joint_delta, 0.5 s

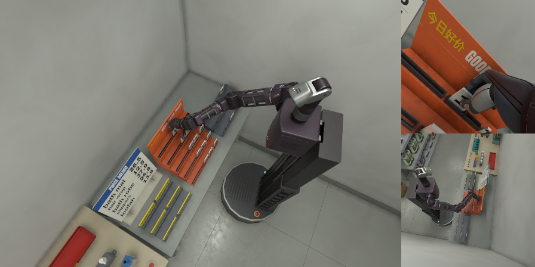R joints 55 7 -69 65 11 -69 69, 628 7 264, 13 -4 -99, 98 -14 13, 3, tips 12 30 104, 20 46 105, 5 45 105, -8 36 47, -18 35 43. Torso joints 874. Base. Camera 278 558 1483, 14 -42 -90, -95 -30 -1

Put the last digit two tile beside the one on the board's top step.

R502571510643524421498524t500490500i500513500m500514500r500498503l500498504 B500500500
